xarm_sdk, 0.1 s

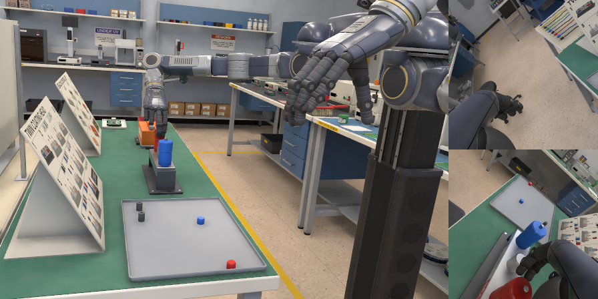R 478 -460 1006, 1 1 -100, 1 100 1, 41, tips 15 19 124, 24 75 126, 7 75 125, -10 41 66, -21 39 59. L 362 379 1226, 0 0 -100, -100 0 0, 96, tips 15 12 123, 21 -106 124, 4 -106 125, -13 -107 122, -28 -104 102. Base. Camera 664 867 1314, -29 -92 -26, -96 28 8
right.set_servo_cartesian([478.1, -460.0, 1006.2, 179.3, 0.3, 179.1])
right.set_gripper_position(366)
right.move_thumb(14.7, 18.7, 124.3)
right.move_index(23.5, 75.2, 125.7)
right.move_middle(6.6, 74.8, 125.3)
right.move_ring(-9.8, 40.6, 66.4)
right.move_little(-21.0, 39.5, 59.2)
left.set_servo_cartesian([361.8, 379.3, 1226.3, 179.8, 0.2, -90.3])
left.set_gripper_position(850)
left.move_thumb(15.1, 12.0, 123.1)
left.move_index(21.1, -105.7, 124.2)
left.move_middle(4.0, -106.2, 125.3)
left.move_ring(-12.5, -106.9, 121.5)
left.move_little(-28.1, -104.4, 102.2)
base.move(0.0, 0.0, 0.0)

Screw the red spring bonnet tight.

right.set_servo_cartesian([478.0, -461.2, 1007.1, 179.9, -0.1, 189.6])
right.set_gripper_position(369)
right.move_thumb(14.8, 18.6, 124.3)
right.move_index(23.5, 75.8, 125.7)
right.move_middle(6.6, 74.4, 125.3)
right.move_ring(-9.8, 40.7, 66.0)
right.move_little(-20.7, 39.5, 59.2)
left.set_servo_cartesian([361.7, 379.9, 1226.2, 179.8, 0.2, -90.3])
base.move(0.0, 0.1, 0.0)
